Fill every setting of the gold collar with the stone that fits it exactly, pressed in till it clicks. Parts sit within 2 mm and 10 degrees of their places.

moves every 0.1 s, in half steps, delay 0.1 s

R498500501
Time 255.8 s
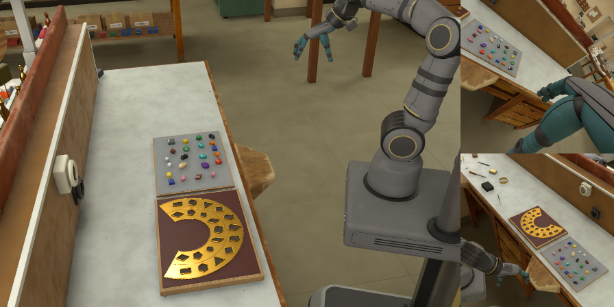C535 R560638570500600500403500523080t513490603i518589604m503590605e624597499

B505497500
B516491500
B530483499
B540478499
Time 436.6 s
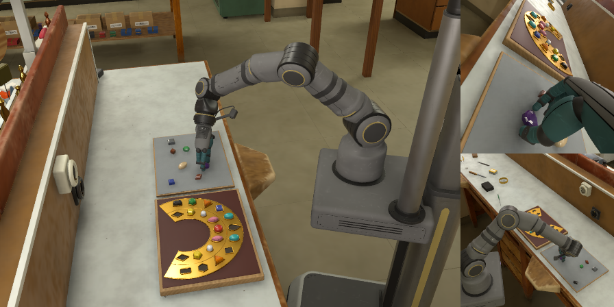C535 R479699523500600500474500403015t513520604i512559605m505536562e540617511

Rt500504500i500494500
Ri501494500
Rt500503500i501494500
Rt500504500i501493499
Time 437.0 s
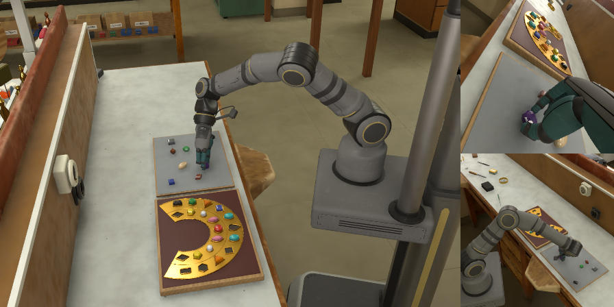C535 R479699523500600500474500403009t513524604i513554606m505536562e540617511

Rt500502499i500495498
Rt501505498i501493497m500500498
Rt501506498i501494498m500500497
Rt501507499i501494499
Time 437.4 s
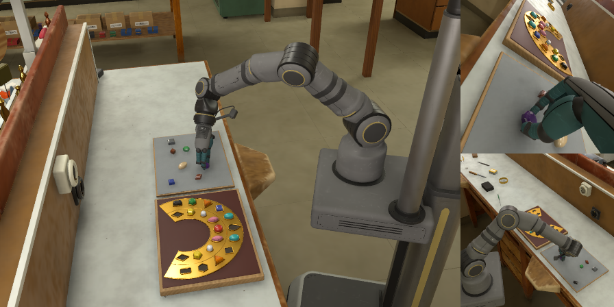C535 R479699523500600500474500403008t513524604i513552605m505536561e540617511

Rm500500497
hold
hold
Rm500500498
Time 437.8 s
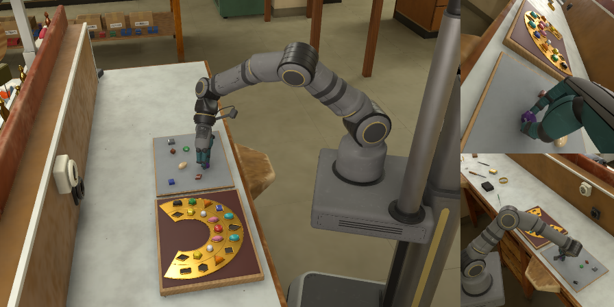C535 R479699524500600500474500403007t513524605i513552606m506537557e540617511

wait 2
Re507492521
Rm500501499e513486538
Re517482547
Re517486547
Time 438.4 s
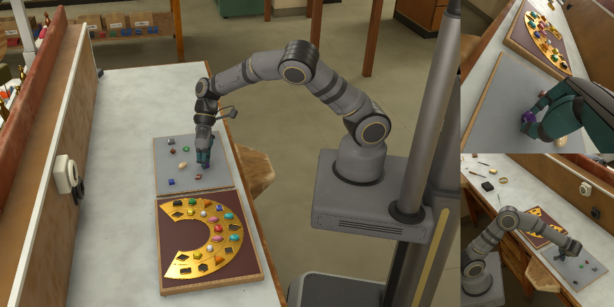C535 R479699524500600500474500403008t513524605i513552606m506537556e542615516

Re517488547
R500496500e518490544
R500478500e519486531
R500460500500502500500
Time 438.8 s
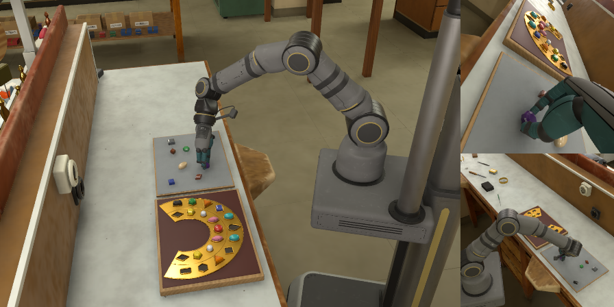C535 R479699523500600500474500403008t513524605i513552606m506538555e545613524

R502454495500512500500
R506460489500522500500
R508466479498534501500
R508470470498542501500
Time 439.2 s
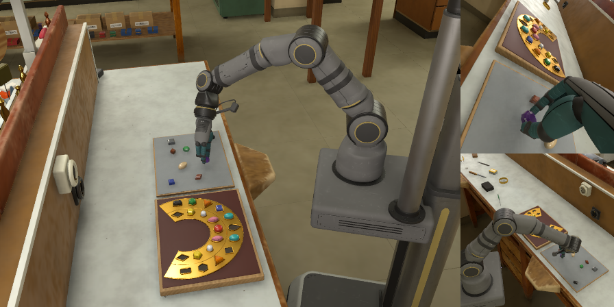C535 R479692522500600500466500406008t513524605i513552606m506538555e551608522

R511482462500544500500
R513490457500546500500
R516498453500546500500
R515498451500546500500
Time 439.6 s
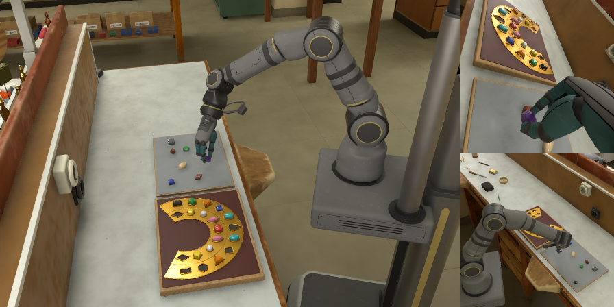C535 R481689515500600500442500418008t513524605i513552606m506538555e560602518

R515500451500546500500
R513498452500546500500
R514498454500546500500
R514498454498546501500
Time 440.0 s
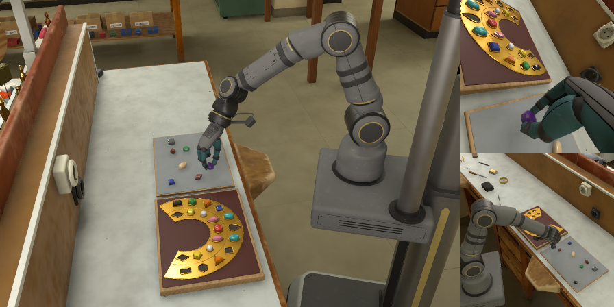C535 R484689507500600500422500438008t513524605i513552606m506538555e568598515

R511500453500546500500
R508500452500546500500
R501500451500546500500
R496500449500546500500
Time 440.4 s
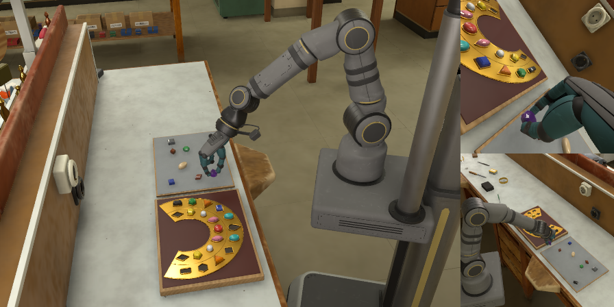C535 R486689498500600500407500462008t513524605i513552606m506538555e573597512

R496500449500544500500
R502498448498544501500
R510498451498544501500
R517498452498546501500
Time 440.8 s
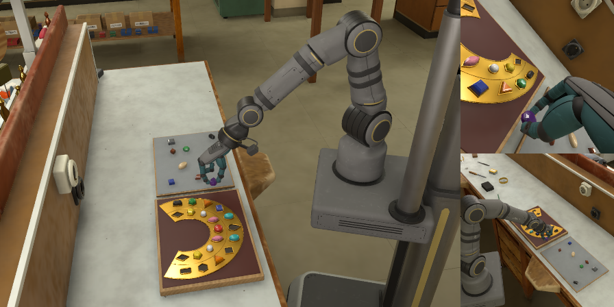C535 R486689489500600500401500488008t513524605i513552606m506538555e575597506

R525498453500546500500
R528498456501548502500
R529498458501548502500
R524498458501548502500
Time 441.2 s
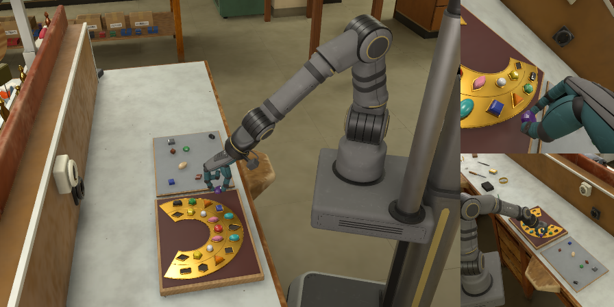C535 R490689481500600500401500516008t513524605i513552606m506538555e579597499

R519498456500548500500
R516500453500546500500
R515500451500546500500
R515500451500546500500
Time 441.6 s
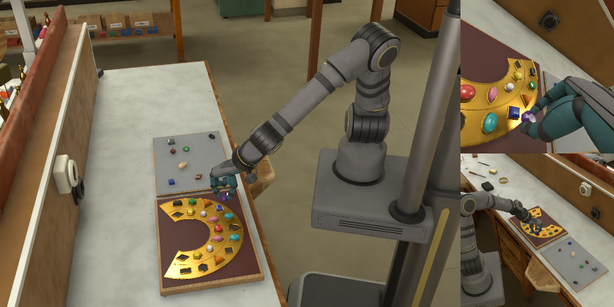C535 R494689473500600500410500543008t513524605i513552606m506538555e580600489

R516500453500546500500
R516500453499546498500e501534440
R514502454499546498500
R514504454500546500500
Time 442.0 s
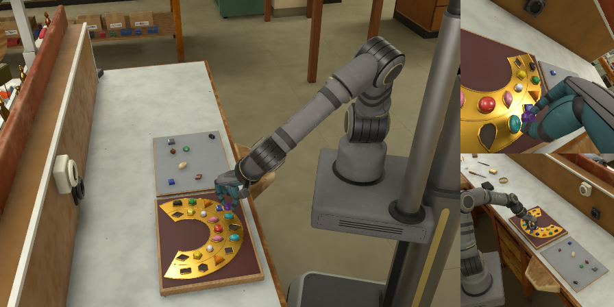C535 R496689464500600500426500567008t513524605i513552606m506538555e580606479

R512508459500546500500
R510512464500544500500
R508514474500540500500
R505512482500532500500
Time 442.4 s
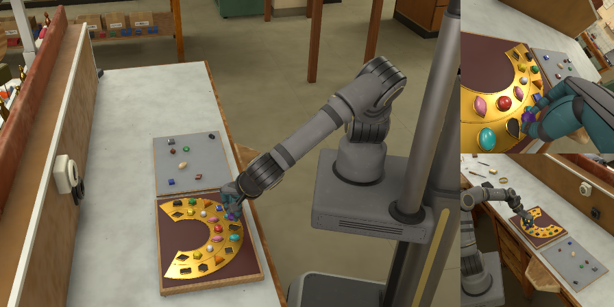C535 R499690457500600500447500585008t513524605i513552606m506538555e578613470

R503508492499520498500
hold
hold
R499498503498500501500
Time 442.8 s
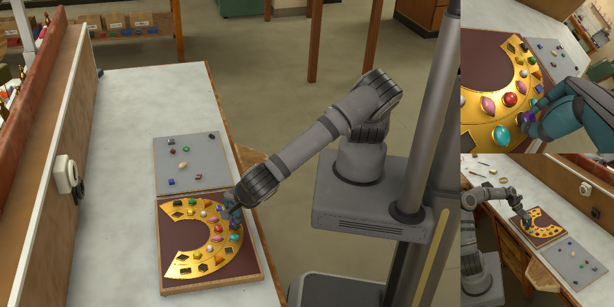C535 R499692455500600500457500590008t513524605i513552606m506538555e576615469

hold
hold
R497504504499500498500
R496508506499502498500
